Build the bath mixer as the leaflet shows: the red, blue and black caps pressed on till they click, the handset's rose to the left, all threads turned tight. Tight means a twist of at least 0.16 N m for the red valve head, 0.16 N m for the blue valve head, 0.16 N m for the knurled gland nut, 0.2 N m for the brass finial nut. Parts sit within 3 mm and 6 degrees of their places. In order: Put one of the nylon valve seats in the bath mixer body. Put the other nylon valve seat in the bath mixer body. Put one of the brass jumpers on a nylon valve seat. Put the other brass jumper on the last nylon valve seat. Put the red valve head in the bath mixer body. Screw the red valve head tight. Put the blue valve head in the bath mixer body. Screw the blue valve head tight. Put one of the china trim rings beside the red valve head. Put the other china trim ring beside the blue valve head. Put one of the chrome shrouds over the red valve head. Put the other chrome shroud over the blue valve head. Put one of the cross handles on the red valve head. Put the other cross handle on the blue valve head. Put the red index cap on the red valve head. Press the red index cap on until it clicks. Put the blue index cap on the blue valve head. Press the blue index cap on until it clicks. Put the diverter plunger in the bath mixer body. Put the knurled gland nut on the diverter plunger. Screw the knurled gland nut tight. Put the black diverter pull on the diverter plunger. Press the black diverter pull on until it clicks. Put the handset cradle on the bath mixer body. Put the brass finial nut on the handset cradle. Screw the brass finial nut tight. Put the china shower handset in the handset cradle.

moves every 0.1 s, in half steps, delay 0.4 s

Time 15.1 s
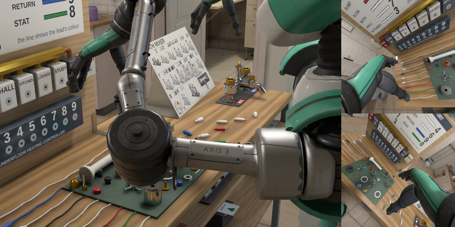C521 R530563563500600500403500523096t515488623i521606624m504606625r487607622l472604602e621563568 L462578484500600500597500477096t515512623i521394624m504394625r487393622l472396602e487577408

R461532510492498503500e472528521
R451540509490498503500e465530523
R441546502490496503500e458532524
R433550495492494503500e452532524
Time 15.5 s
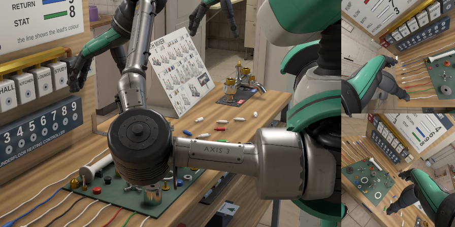C521 R526566564498600497403499523096t515488623i521606624m504606625r487607622l472604602e619566570 L462578484500600500597500477096t515512623i521394624m504394625r487393622l472396602e487577408

R427550484495494502500e445528523
R423552476498492499500e437520522
R422550469502490501500e437512518
R427548462504490500500e437508512
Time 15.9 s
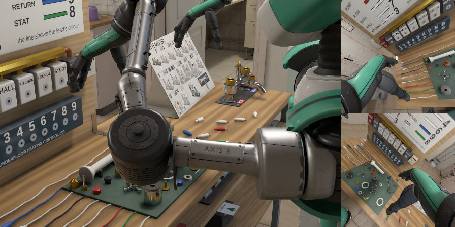C521 R514575564497599489402499520096t515488623i521606624m504606625r487607622l472604602e610572575 L462578484500600500597500477096t515512623i521394624m504394625r487393622l472396602e487577408

R434546461509490499500e439504508
R441540464511492500500e446494506 Le499498497
R451532467511492500500e452488500
R460526471511492500500e461486502 Le499500497
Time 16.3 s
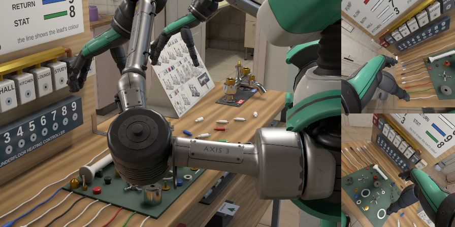C521 R496588557499599490401500512096t515488623i521606624m504606625r487607622l472604602e596576579 L462578484500600500597500477096t515512623i521394624m504394625r487393622l472396602e487577408

R470522477509494499500e471488497
R482514486506498500500e479494498
R490506492504498500500e490496498
Re498496499
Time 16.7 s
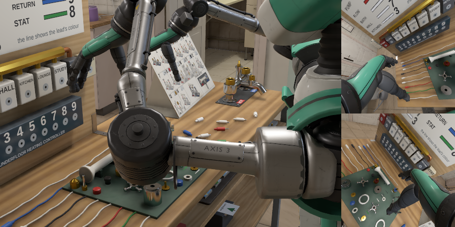C521 R485595551500600498400500506096t515488623i521606624m504606625r487607622l472604602e585574580 L462578484500600500597500477096t515512623i521394624m504394625r487393622l472396602e487576408

hold
hold
hold
B500499500
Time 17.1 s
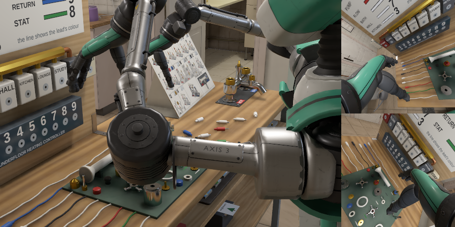C521 R483596550500600500400500505096t515488623i521606624m504606625r487607622l472604602e582573579 L462578484500600500597500477096t515512623i521394624m504394625r487393622l472396602e487576408

B499495497
B499488493
B498480490
B496473486
B495467483
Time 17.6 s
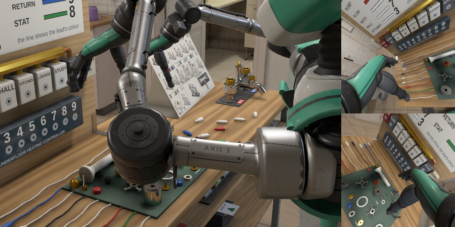C521 R484596550500600500400500505096t515488623i521606624m504606625r487607622l472604602e583572580 L462578485500600500597500477096t515512623i521394624m504394625r487393622l472396602e487576409

B495461480
B494456477
R501500503 B493452474
B493449473
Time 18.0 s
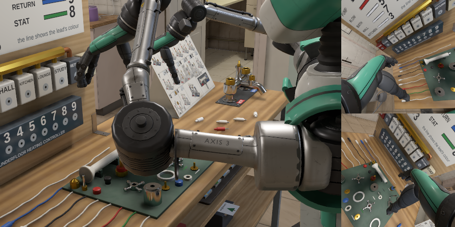C521 R491596562500600500400500509096t515488623i521606624m504606625r487607622l472604602e593572590 L467578498501600500596499473096t515512623i521394624m504394625r487393622l472396602e489577423

B493448473
B493447473
B493448473
B493450473
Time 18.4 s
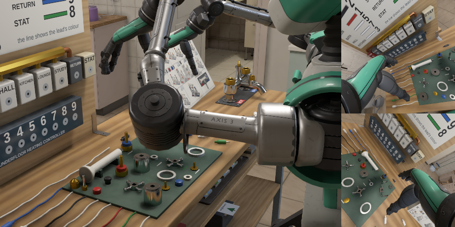C521 R509596590500600500401500517096t515488623i521606624m504606625r487607622l472604602e611572608 L480578528500600500594499465096t515512623i521394624m504394625r487393622l472396602e495576449

B493453475
B494457478
B495463480
B496469483
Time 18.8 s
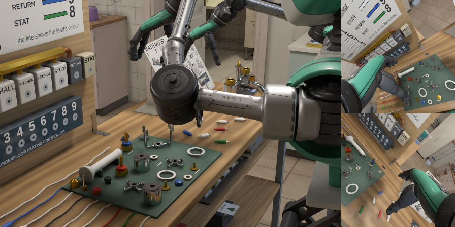C521 R529596617500600500403500525096t515488623i521606624m504606625r487607622l472604602e632573626 L495578557500600499591499458096t515512623i521394624m504394625r487393622l472396602e504576477

B497475487
B498482491
B499490495
hold
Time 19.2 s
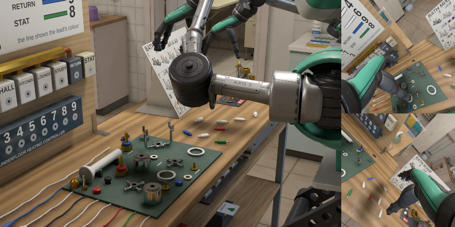C521 R544596634500600500405500530096t515488623i521606624m504606625r487607622l472604602e649573638 L507578576500600499588500453096t515512623i521394624m504394625r487393622l472396602e512576497

hold
hold
hold
hold
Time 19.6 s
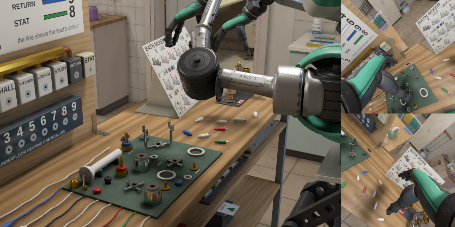C521 R551596641500600500405500532096t515488623i521606624m504606625r487607622l472604602e654573642 L513578584500600499587500451096t515512623i521394624m504394625r487393622l472396602e514576503

hold
Ri499500500m500495500r500499500
Ri497500500m500471496r500482501l500495503
Ri496500500m501447477r501452490l503467506
